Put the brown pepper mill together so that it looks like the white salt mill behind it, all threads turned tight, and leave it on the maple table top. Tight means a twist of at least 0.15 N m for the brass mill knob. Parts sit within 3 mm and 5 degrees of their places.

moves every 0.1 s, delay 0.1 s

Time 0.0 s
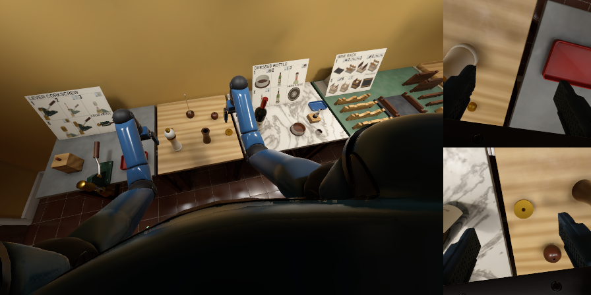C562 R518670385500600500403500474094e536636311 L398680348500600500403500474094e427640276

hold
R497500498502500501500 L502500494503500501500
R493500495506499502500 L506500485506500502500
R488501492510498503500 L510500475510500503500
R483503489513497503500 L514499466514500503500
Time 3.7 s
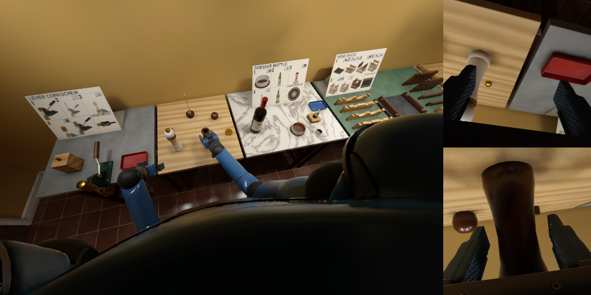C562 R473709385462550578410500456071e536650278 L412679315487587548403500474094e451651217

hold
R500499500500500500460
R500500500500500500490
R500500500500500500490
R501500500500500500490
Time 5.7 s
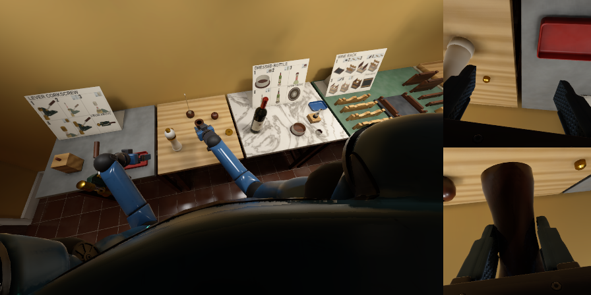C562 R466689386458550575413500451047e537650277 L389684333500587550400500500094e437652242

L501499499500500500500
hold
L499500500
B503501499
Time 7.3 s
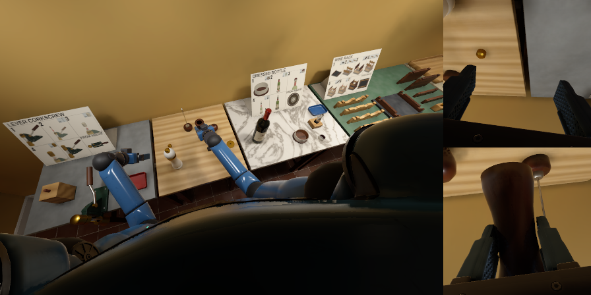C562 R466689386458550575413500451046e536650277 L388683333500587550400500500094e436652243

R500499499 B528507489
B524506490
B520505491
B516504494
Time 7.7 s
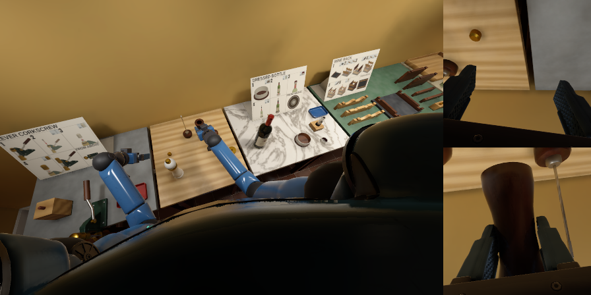C562 R466689386458551575413500451046e537650276 L388684333500587550400500500094e436652242

B510503496
B505502498
hold
hold
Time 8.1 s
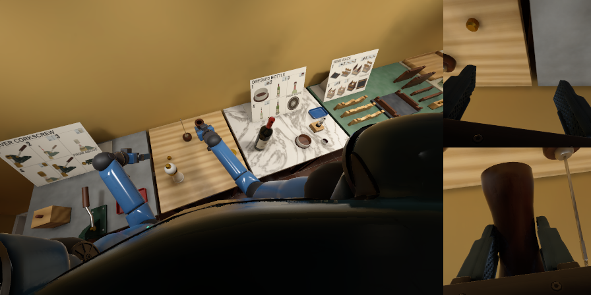C562 R466690386458551575413500451046e536650276 L388684333500587550400500500094e436652242

hold
hold
hold
hold
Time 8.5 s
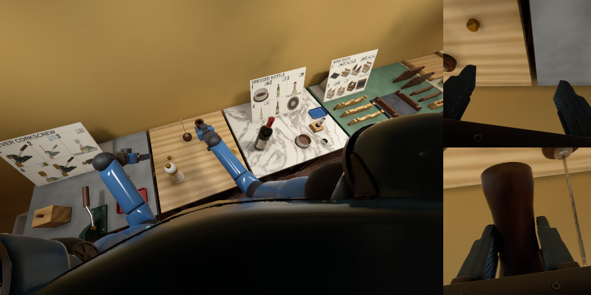C562 R465689386458550575413500451046e536651277 L388683333500587550400500500094e435652243

hold
hold
hold
R498489500
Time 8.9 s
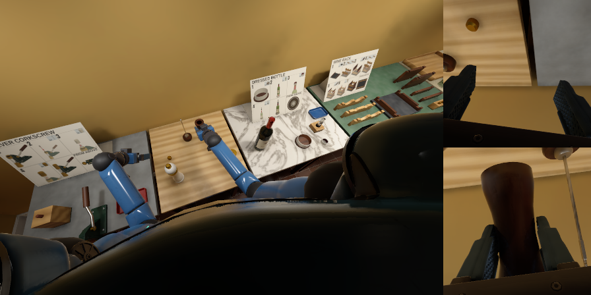C562 R465689386458550575413500451046e536650277 L388684333500587550400500500094e436652243

R494479501500499500500
R491469502500498500500
R489462502500497500500
R488457502500497500500
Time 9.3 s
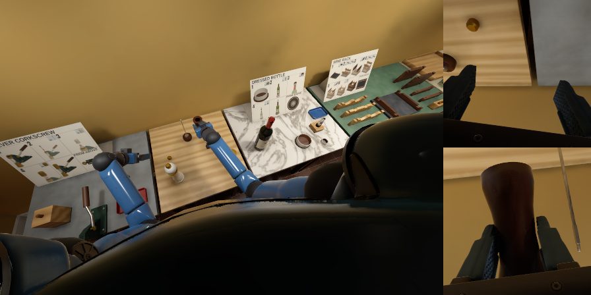C562 R463679387456550574414500449047e535650278 L388683333500587550400500500094e436652243

R487456502500497500500
R485457503500497500500
R482459503500496500500
R477466504501495500500
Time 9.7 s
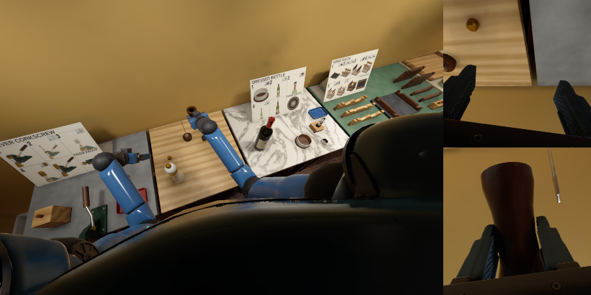C562 R457662388453551573416500446047e531649282 L388683333500587550400500500094e436652243

R473475505501494501500
R476487505500494501500
R482496504500495500500
R490499502
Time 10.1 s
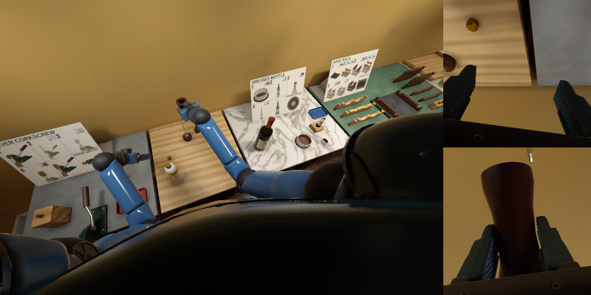C562 R447651390447550569421500439046e525645289 L388683333500587550400500500094e436652243

hold
hold
hold
hold
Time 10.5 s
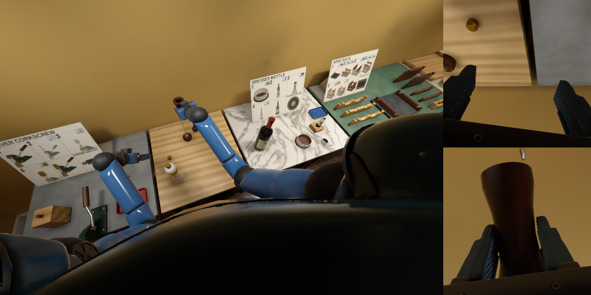C562 R444651390446550568422500437046e524644291 L388683333500587550400500500094e436652243

hold
R490504497
R482511495
R485524496
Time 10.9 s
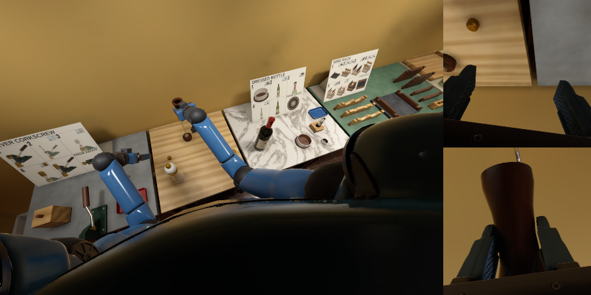C562 R441652390446550568422500437046e523644291 L388683333500587550400500500094e435652243

R492538498
R497545499500500500500
R500547499
R501547499
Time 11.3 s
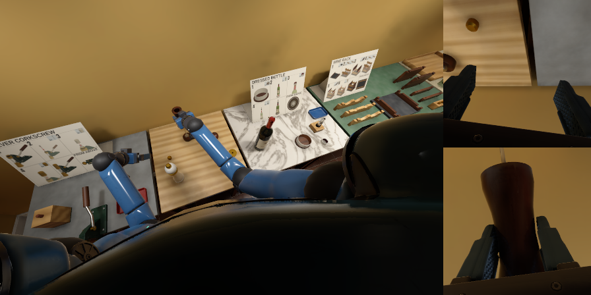C562 R438669389446550568422500437046e522644290 L388683333500587550400500500094e436652243

R501547499
R501545499
R501542499
R501533500
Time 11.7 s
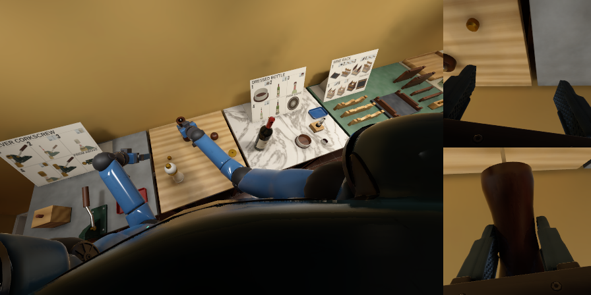C562 R438690389446550568422500437046e522644290 L388683333500587550400500500094e436652243

R500521500
R500510499
hold
hold
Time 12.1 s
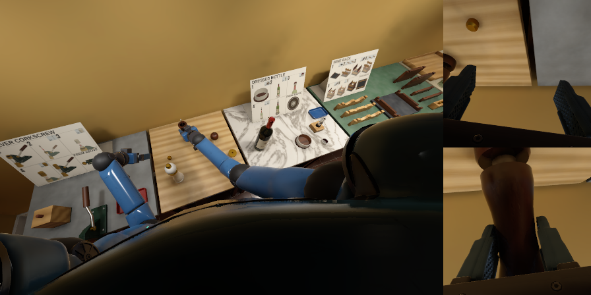C562 R438699389446550568422500437046e519642293 L388683333500587550400500500094e436652243

hold
R501500500
R501501500
R500503500
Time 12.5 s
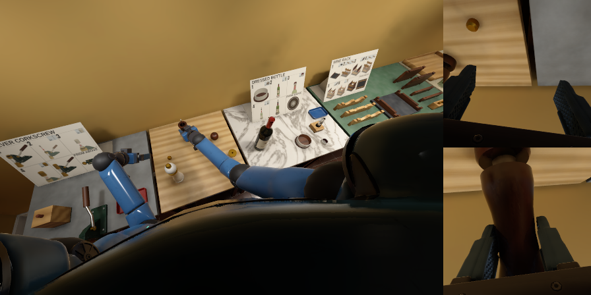C562 R438699389446550568422500437046e519642293 L388683333500587550400500500094e436652243

R500505500
R500505500
R500505500
R501505500
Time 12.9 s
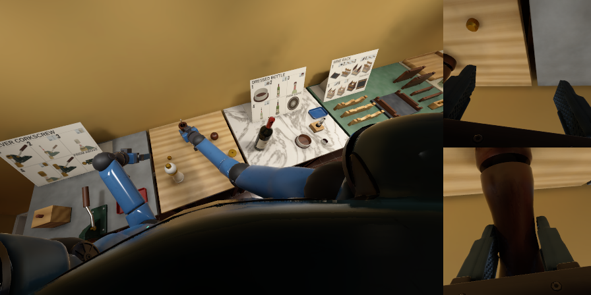C562 R438701389446550568422500437046e519641294 L388683333500587550400500500094e436652243

R501505500
R500505500
hold
hold
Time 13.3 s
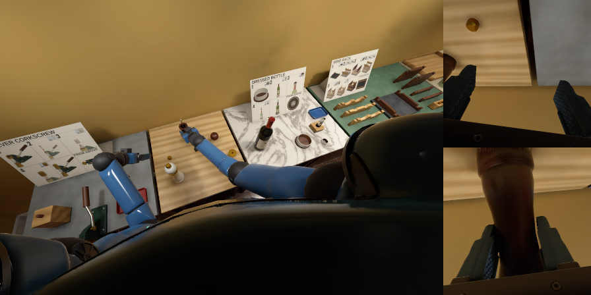C562 R438703389446550568422500437046e518640295 L388683333500587550400500500094e436652243

R501500499499500500517
hold
hold
hold
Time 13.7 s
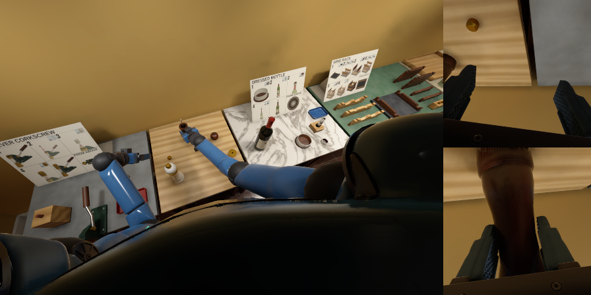C562 R438703389446550567422500437055e518640295 L388683333500587550400500500094e436652243

hold
hold
R507498491501500500531
R516496481500500500500
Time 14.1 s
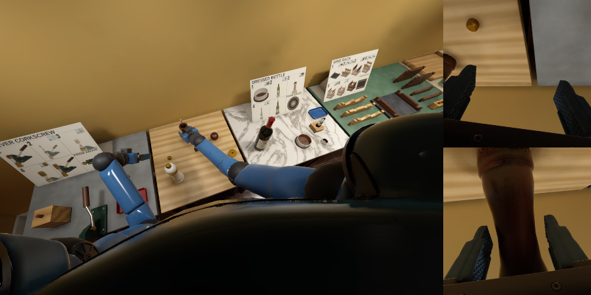C562 R438703389446550567422500437070e518640295 L388683333500587550400500500094e436652243

R528496474498501498500
R537497473496503496500
R545502478492506494500
R550506484489508493500
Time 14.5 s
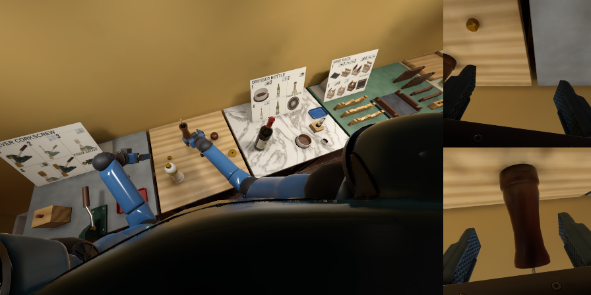C562 R452702378450556566420500440094e530648281 L388683333500587550400500500094e436652243

R551508486488508492500
R551508486488508492500
R551508486487508492500
R552508485487508492500
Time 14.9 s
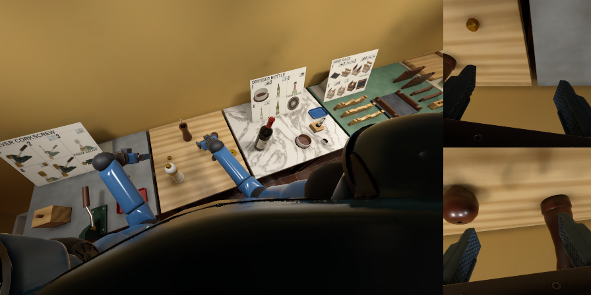C562 R477705370467574558413500451094e541652270 L388683333500587550400500500094e436652243

R552508484487508493500
R552508484486509493500
R552507484486509493500
R551507485486508494500
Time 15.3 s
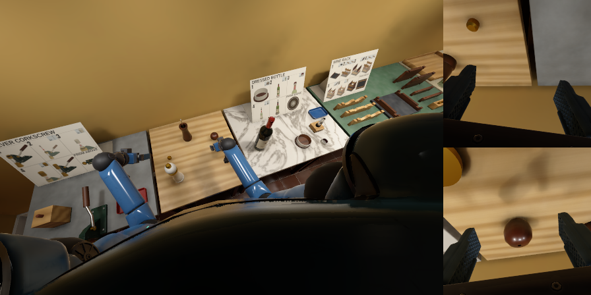C562 R497708364480586547408500461094e545653266 L388683333500587550400500500094e435652243

R549507485486508495500
R546506485486508495500
R537505488489506496500
R526504492493504497500
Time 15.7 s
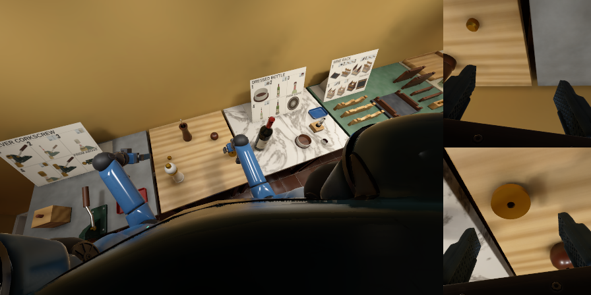C562 R518711357490595530404499472094e547653263 L388683333500587550400500500094e436652243

R513502496496502498500
hold
R500500500
hold
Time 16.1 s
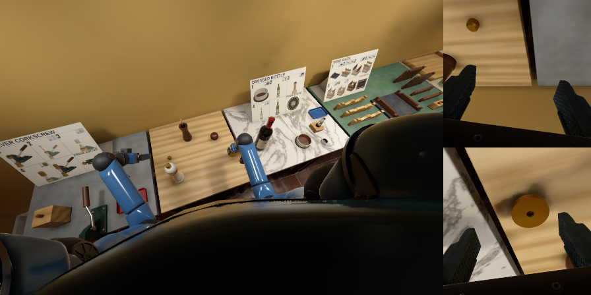C562 R523711356493597525403500474094e547653263 L388683333500587550400500500094e436652243

R499501500500500500486
R495506499500499500500
R490513499500498500500
R489519501500497500500
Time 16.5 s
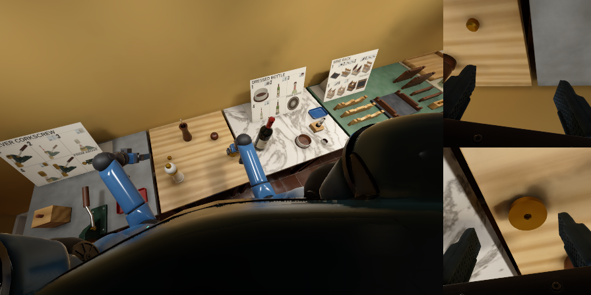C562 R521714355493597525404500473094e547653264 L388683333500587550400500500094e436652243

R490522503500497500500
R493519504
R497514503
R500508501
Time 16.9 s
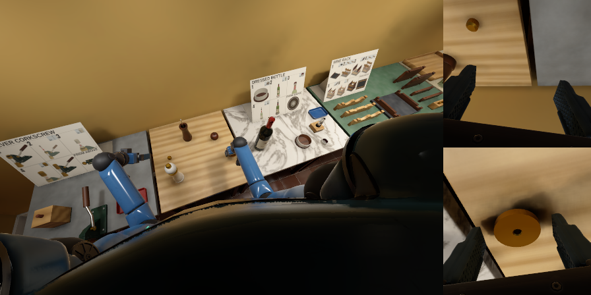C562 R518722357492597525405500470080e546653266 L388683333500587550400500500094e436652243

hold
hold
R500499500500500500460
R500500500500500500460
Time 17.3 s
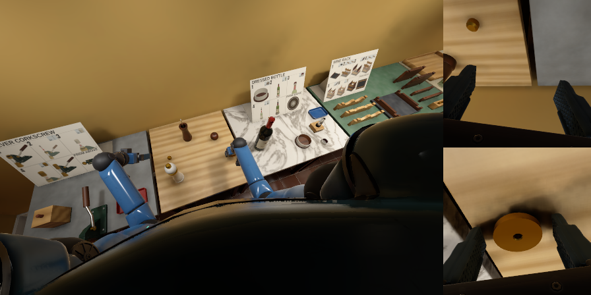C562 R517724357492597525405500470080e546653267 L388683333500587550400500500094e436652243

R500500500500500500460
hold
hold
R500500500500500500460
R500500500500500500490
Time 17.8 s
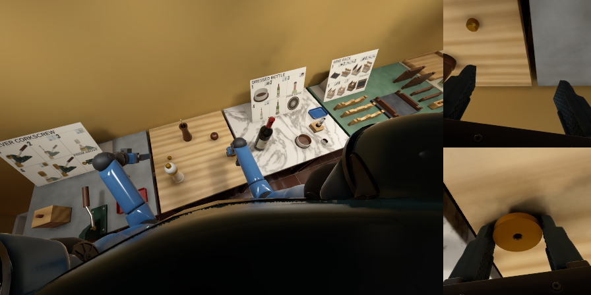C562 R517724357492597525405500470055e546653267 L388683333500587550400500500094e436652243

R500500500500500500490
R500500500500500500490
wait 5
R499487500
R496474502500499500500
R485465507503497501500
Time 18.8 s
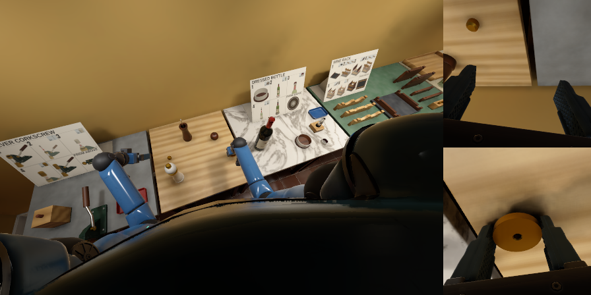C562 R517720357492597525405500470055e546653267 L388683333500587550400500500094e436652243

R473461511505496502500
R466459513506495502500
R463461514506494502500
R463462515506494503500
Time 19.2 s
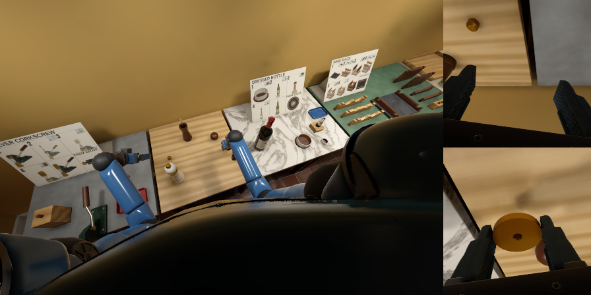C562 R507705361489595530406500465055e544652269 L388683333500587550400500500094e435652243

R464462515506495503500
R463463515505495503500
R462465515504494502500
R460467514502494501500
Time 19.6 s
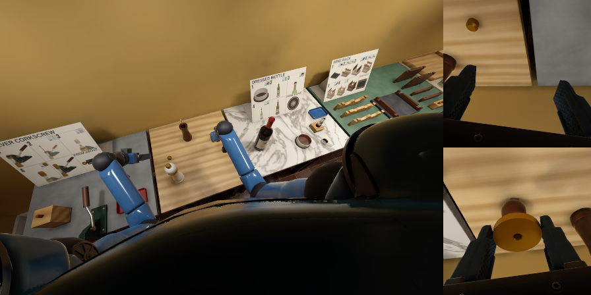C562 R490689368482591537410500457055e539651277 L388683333500587550400500500094e436652243

R459469515501494501500
R457472515499493500500
R456475515497493498500
R455478515495493497500
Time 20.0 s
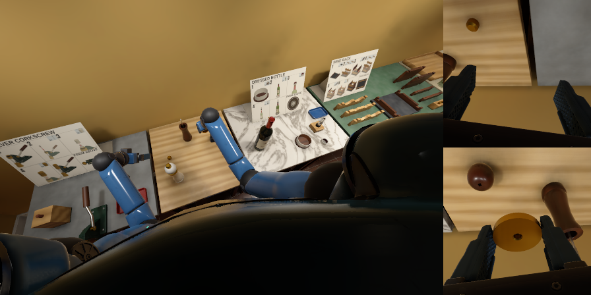C562 R472675374478591536414500448055e528645290 L388683333500587550400500500094e436652243

R455480515494493496500
R456481515494493496500
R459483514494494496500
R468486510495495497500
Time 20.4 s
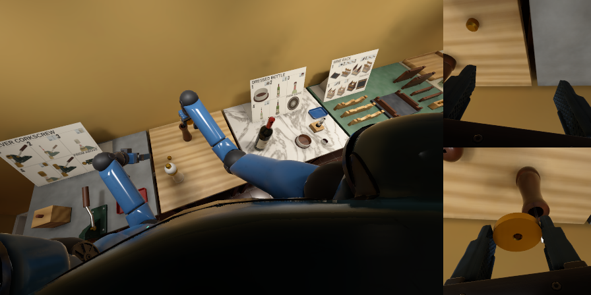C562 R452667381481595526420500439055e512631306 L388683333500587550400500500094e436652243

R478490506497496498500
R489494503499498499500
hold
hold
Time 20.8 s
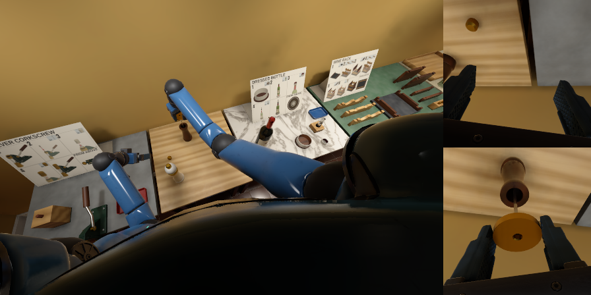C562 R441663385484597519424500435055e503619313 L388684333500587550400500500094e436652243

hold
R498508504
R495517507
R496521506
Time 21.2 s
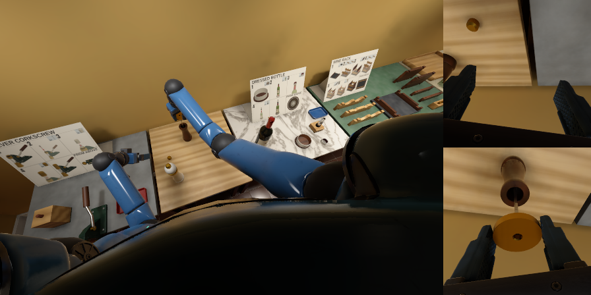C562 R441664386483597519424500435055e502619314 L388683333500587550400500500094e435652243

R498523503
R499527501
R500530499
R501528499
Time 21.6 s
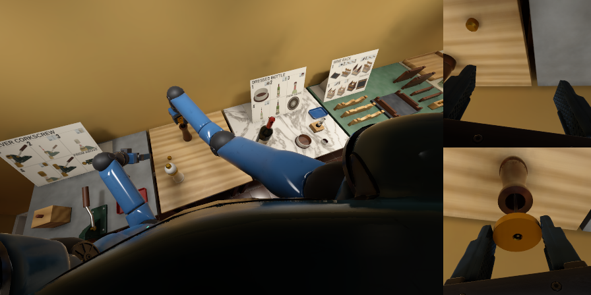C562 R440676387483597519424500435055e501617315 L388684333500587550400500500094e436652243

R501524499
R500518500
R500512500
R500505499
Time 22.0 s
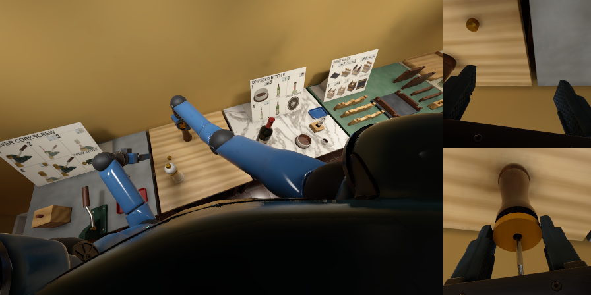C562 R440687387483597519424500435055e501616316 L388683333500587550400500500094e436652243

R500501499
hold
hold
R500501500
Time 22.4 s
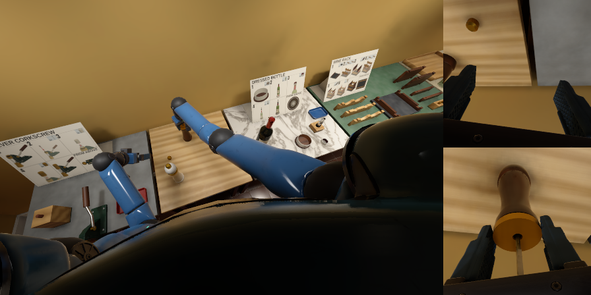C562 R440689387483597520424500435055e500615316 L388683333500587550400500500094e436652243

R500504500500500500517
hold
hold
hold
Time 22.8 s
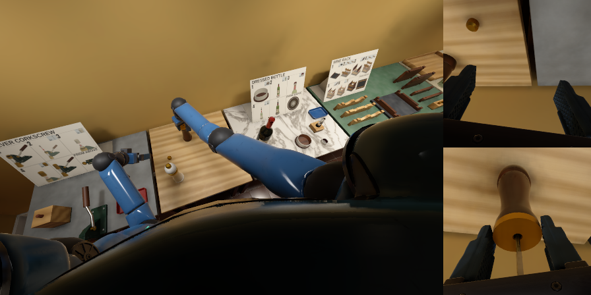C562 R440690387483597520424500435063e500614317 L388683333500587550400500500094e436652243

hold
hold
R503489496500500500522
R508479491
R518483481
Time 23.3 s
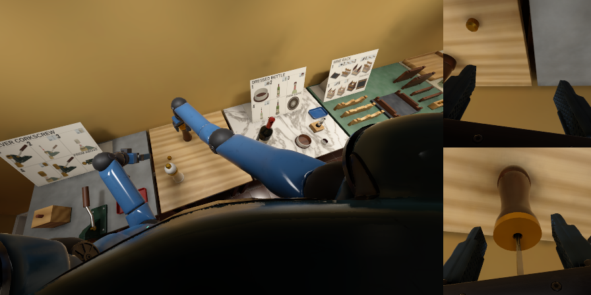C562 R441686386483597520424500435092e503620313 L388684333500587550400500500094e436652243

R528492472
R537504475500502500500
R544514487500505500500
R547522499500508500500
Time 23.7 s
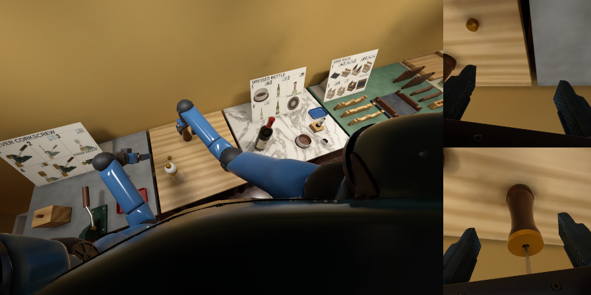C562 R451684377483596520423500436094e512633304 L388683333500587550400500500094e436652243

R547526507500509500500
R545527512500509500500
R544527514500509500500
R543527514500509499500
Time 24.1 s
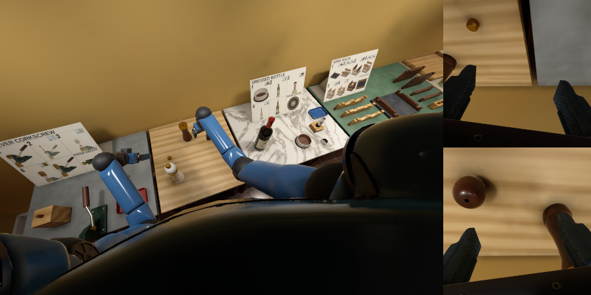C562 R472694379485596522416500446094e523640299 L388683333500587550400500500094e436652243

R542525514500509499500
R535520511500507500500
R525515507500505500500
R514508504
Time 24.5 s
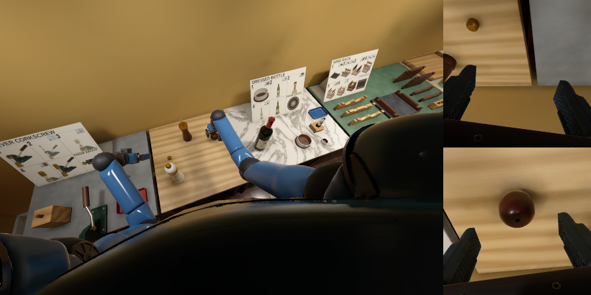C562 R490706385489596524410500457094e530642299 L388683333500587550400500500094e436652243

hold
R500500500
hold
R499499500500501500487
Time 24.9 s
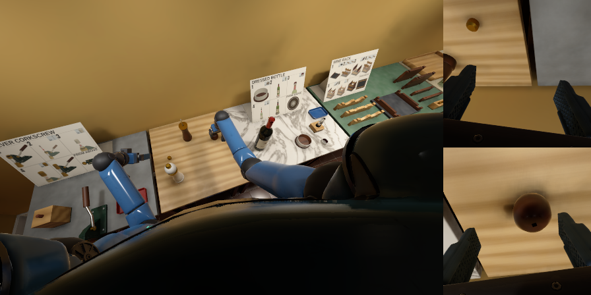C562 R493708386489597524409500459094e531642299 L388683333500587550400500500094e436652243

R493502498500499500500
R483506496500497500500
R483516500
R489527505500499500500
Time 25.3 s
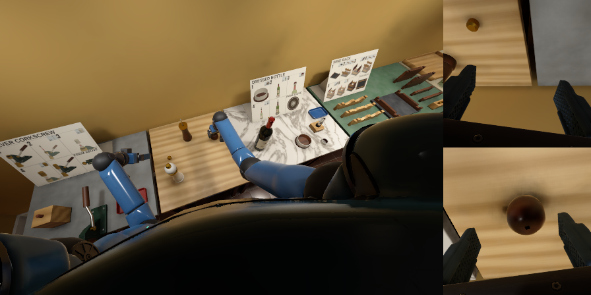C562 R488710386489596524409500458087e528641301 L388683333500587550400500500094e435652243

R494529506
R497524506
R499514504
R500504501
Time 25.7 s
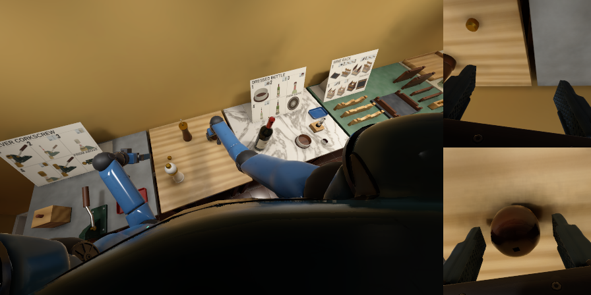C562 R486721388489597523410500457081e526637307 L388683333500587550400500500094e436652243

R501500499
R500499499500500500460
R500499500500500500460
R500500500500500500460
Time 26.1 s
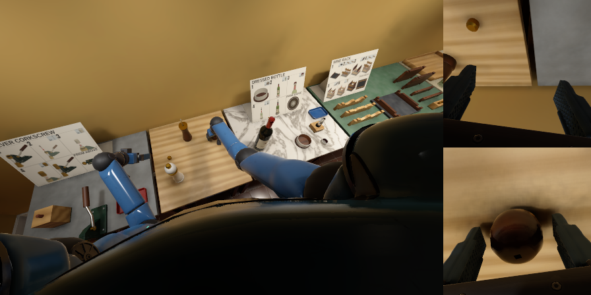C562 R486722388489597523410500457081e525636308 L388683333500587550400500500094e436652243

R500500500500500500460
R500500500500500500460
R500500500500500500490
R500500500500500500490
